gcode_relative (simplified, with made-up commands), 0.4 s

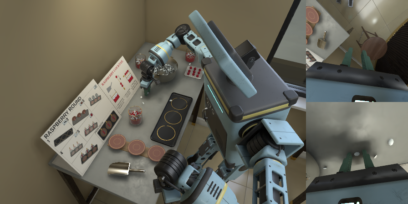R 329 -471 876, 0 1 -100, 59 81 1, 32. L 415 332 1183, 0 0 -100, -1 100 0, 27. Base. Camera 529 609 1970, -15 -66 -74, -98 20 1

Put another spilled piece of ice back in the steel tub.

T1 G91 G1 X-0.1 Y0.2 Z-6.5
